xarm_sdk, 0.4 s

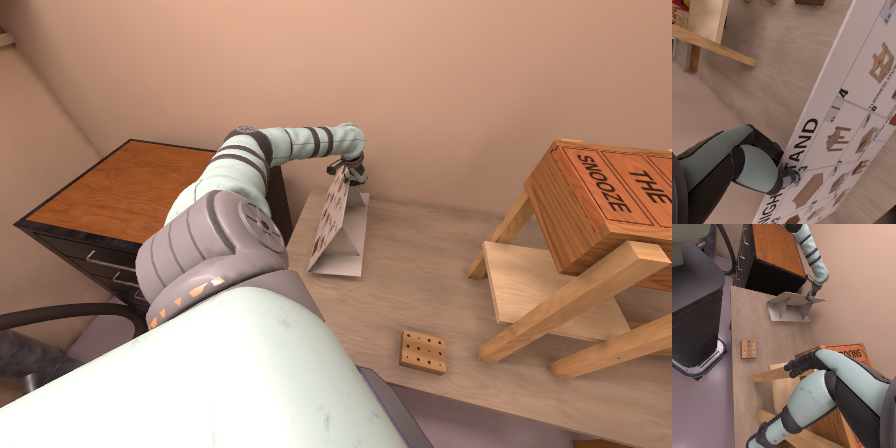R 430 -129 1346, -4 -35 -93, 14 92 -36, 81, tips 13 -10 104, 18 89 104, 3 89 105. L 442 608 1012, -8 62 -78, -64 57 52, 0, tips 14 -33 104, 18 -43 106, 6 -43 104. Base. Head 56 49. Camera 37 68 1577, 36 55 -75, 83 -55 0
right.set_servo_cartesian([430.5, -129.1, 1345.6, -159.2, 0.9, 171.8])
right.set_gripper_position(850)
right.move_thumb(12.8, -9.6, 103.5)
right.move_index(17.5, 88.9, 104.1)
right.move_middle(2.9, 88.8, 105.1)
left.set_servo_cartesian([441.9, 607.8, 1012.4, 146.6, 20.7, -144.7])
left.set_gripper_position(0)
left.move_thumb(13.9, -33.2, 104.0)
left.move_index(18.0, -42.8, 105.5)
left.move_middle(5.9, -42.8, 104.3)
base.move(0.0, 0.0, 0.0)
head.move(56.4, 48.8)

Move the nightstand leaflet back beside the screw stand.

right.set_servo_cartesian([430.6, -129.5, 1345.5, -159.2, 0.9, 171.8])
right.move_thumb(12.7, -9.7, 103.8)
right.move_index(17.5, 89.0, 104.9)
right.move_middle(2.9, 88.7, 105.1)
left.set_servo_cartesian([443.6, 581.9, 1018.2, 144.9, 19.2, -129.2])
left.move_thumb(17.0, -64.4, 85.8)
left.move_index(15.1, -20.2, 92.8)
left.move_middle(4.5, -34.6, 99.9)
